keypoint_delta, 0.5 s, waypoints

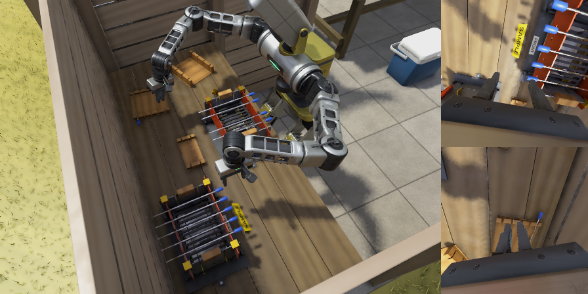R -312 960 912, -21 98 -6, -72 -20 -67, 13. L 9 889 463, 0 100 0, -92 0 -40, 60. Base. Camera 1096, -3 83 56, 100 4 0

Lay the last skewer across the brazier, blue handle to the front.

R368589555486497481473490507 L500500500 B500500500
